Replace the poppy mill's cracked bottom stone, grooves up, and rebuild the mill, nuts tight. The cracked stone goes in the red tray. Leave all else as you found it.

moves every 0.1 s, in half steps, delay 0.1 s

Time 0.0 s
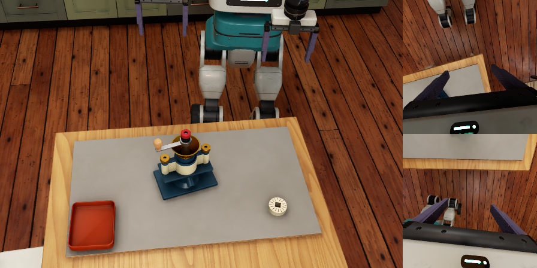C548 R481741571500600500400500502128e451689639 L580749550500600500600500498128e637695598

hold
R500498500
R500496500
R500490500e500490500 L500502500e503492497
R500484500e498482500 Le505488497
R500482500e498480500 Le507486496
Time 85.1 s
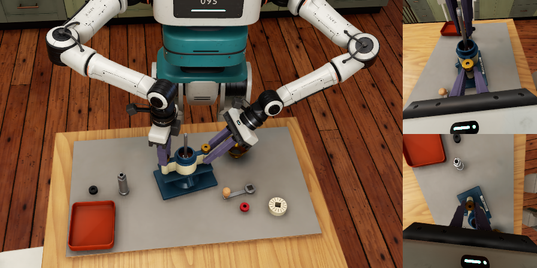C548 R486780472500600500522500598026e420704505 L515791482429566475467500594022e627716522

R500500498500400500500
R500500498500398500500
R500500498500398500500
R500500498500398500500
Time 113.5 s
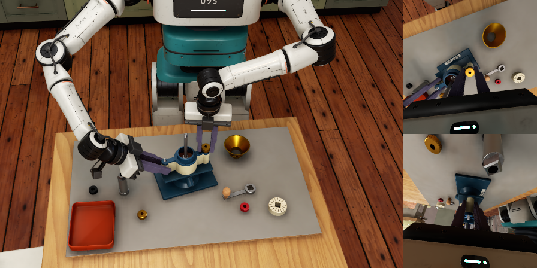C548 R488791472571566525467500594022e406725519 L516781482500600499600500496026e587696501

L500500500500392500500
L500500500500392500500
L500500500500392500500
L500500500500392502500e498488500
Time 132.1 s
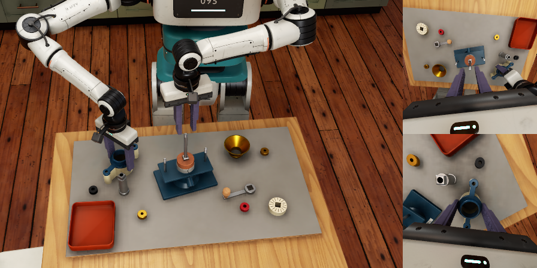C548 R450805487500600500420500559068e393710528 L501753477500600500405500467031e572682503

hold
hold
R500504502500500500518 L500512498
L498528499
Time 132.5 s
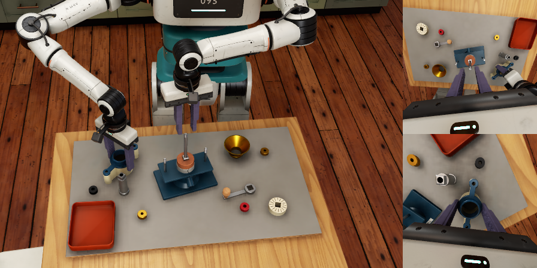C548 R450805487500600500419500559068e393709528 L501754477500600499406499467031e572682503

L498552499
L500570500502500500500
L500582500
R500500500 L500582500
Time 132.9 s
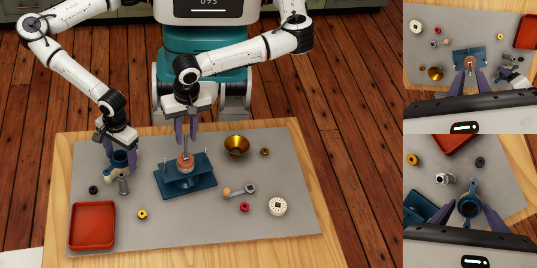C548 R450805487500600500419500559086e393710528 L501766477500600500406500467031e571687502

R500492500 L500576500
R500480498 L500566500
R500462500 L500548502
R500448500 L500528500498500500469
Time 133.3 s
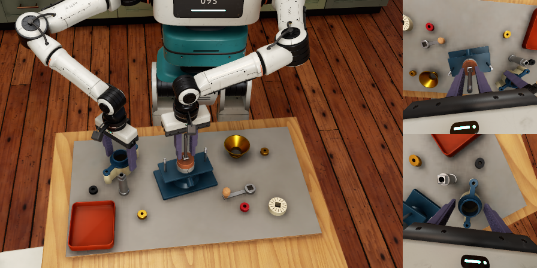C548 R450803487500600500419500559086e393709528 L501781477500600501406500467031e570696501

R500444500 L500512500
R500448500
R500460500
R500474500
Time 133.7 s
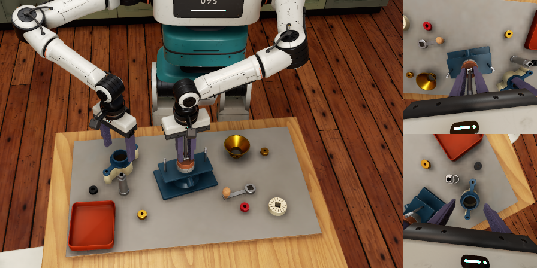C548 R450790487500600500419500559086e391705530 L501785477500600500406500467017e570698501

R500488500
hold
R500500500
L500498500
L500490500
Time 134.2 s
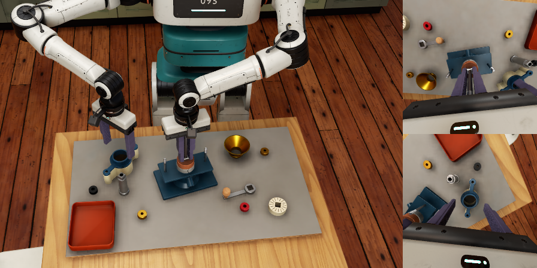C548 R450788487500600500419500559086e391704531 L501785477500600500406500467017e570698501

L500478500
L500460500
L500444500
L500432500
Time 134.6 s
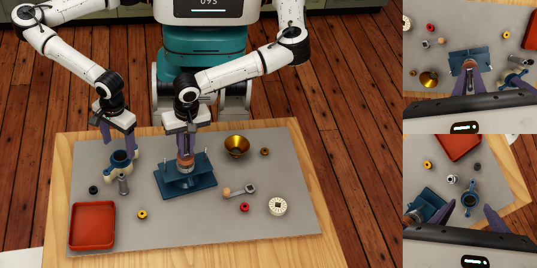C548 R450788487500600500419500559086e391704531 L501779477500600500406500467017e571696501

L500426500
L500426500
L500426500
L500428500
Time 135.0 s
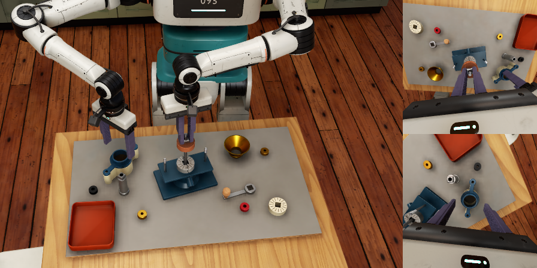C548 R450788487500600500419500559086e391704531 L501763477500600500405500467017e572688502

L500434500
L500452500
L500470500
L500486500
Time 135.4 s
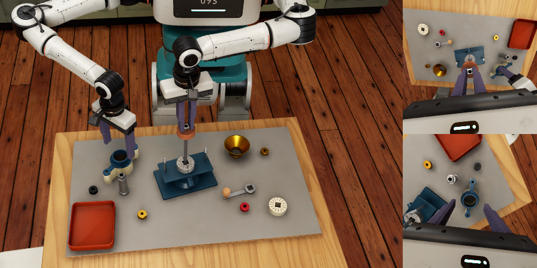C548 R450788487500600500419500559086e391704531 L501750477500600500406500467017e572681503

hold
hold
R506492499499496502483 L511494502
R516482496497490503500 L527488502
